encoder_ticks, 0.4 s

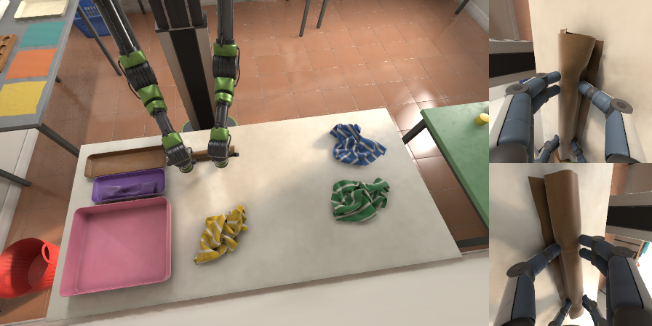R joints -20 24 48 2 -75 -161, 457 -50 30, -68 0 -73, -73 -1 68, 26, tips 0 -23 146, 12 20 146, -12 20 147. L joints -13 20 54 1 -77 -167, 453 109 28, -69 0 -73, 73 0 -69, 24, tips 0 19 144, 12 -23 147, -12 -23 147. Torso joints 765. Base. Camera 1035 165 1057, -44 5 -90, 13 99 -1
1825,2325,2596,2066,1194,212,26,0,-23,146,12,20,146,-12,20,147,1897,2280,2662,2057,1167,152,24,0,19,144,12,-23,147,-12,-23,147,765,0,0,2048

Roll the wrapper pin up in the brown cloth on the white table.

1824,2324,2595,2062,1198,216,28,0,-26,146,12,21,146,-12,20,145,1897,2278,2663,2055,1172,152,33,0,26,146,12,-24,147,-12,-25,147,765,0,0,2048
